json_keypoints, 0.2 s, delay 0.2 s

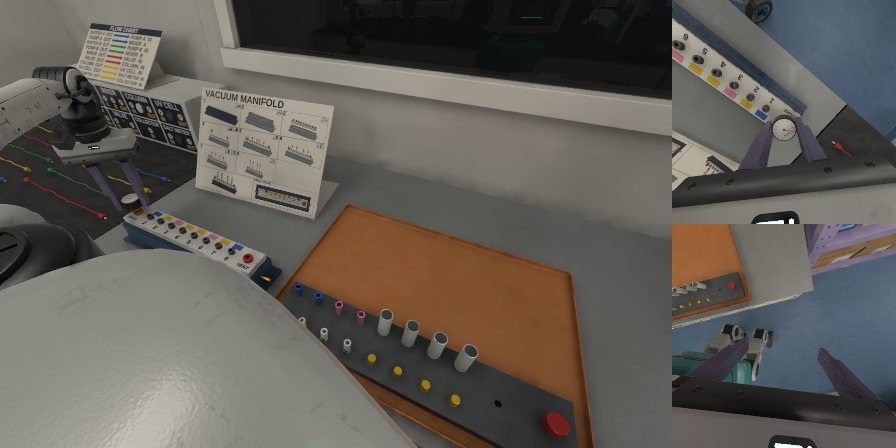R 306 -316 405, 0 0 -100, 0 -100 0, 128. L 115 790 112, 0 0 -100, -93 37 1, 41. Base. Head 49 42. Camera 125 63 528, 49 56 -67, 75 -66 0
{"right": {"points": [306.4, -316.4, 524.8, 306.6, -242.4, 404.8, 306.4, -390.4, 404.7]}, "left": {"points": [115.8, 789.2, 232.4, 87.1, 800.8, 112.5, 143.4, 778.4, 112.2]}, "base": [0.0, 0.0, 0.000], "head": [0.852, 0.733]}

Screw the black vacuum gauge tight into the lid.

{"right": {"points": [306.7, -316.3, 524.7, 306.8, -242.2, 404.7, 306.7, -390.2, 404.7]}, "left": {"points": [115.9, 789.4, 231.4, 81.4, 804.1, 111.3, 150.9, 774.2, 111.5]}, "head": [0.851, 0.733]}
